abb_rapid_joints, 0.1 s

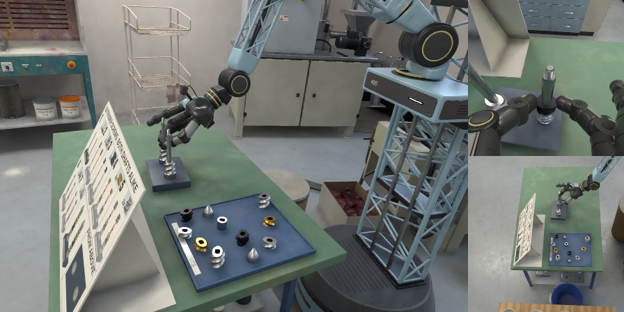R joints 16 53 14 106 -18 -30 85, 905 -1 105, 78 18 -59, 22 -98 -1, 24, tips 0 -24 175, 30 99 175, 0 23 177, -30 95 177. Torso joints 631. Camera 948 927 532, -24 -86 -46, -97 24 6
MoveAbsJ [15.9,53.4,14.2,106.3,-18.2,-29.8,85.1], vmax, fine, tool0;
g_MoveTo 24.1;
Set_thumb [0.0,-24.0,175.0];
Set_index [30.3,99.3,174.9];
Set_middle [0.0,23.4,177.0];
Set_ring [-30.3,94.7,176.5];
Set_torso [631.5];

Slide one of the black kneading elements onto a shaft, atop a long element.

MoveAbsJ [15.9,53.7,14.2,106.1,-18.2,-29.9,85.0], vmax, fine, tool0;
g_MoveTo 9.3;
Set_thumb [0.0,-12.6,171.0];
Set_index [30.3,99.1,175.0];
Set_middle [0.0,4.3,170.0];
Set_ring [-30.3,94.4,176.6];
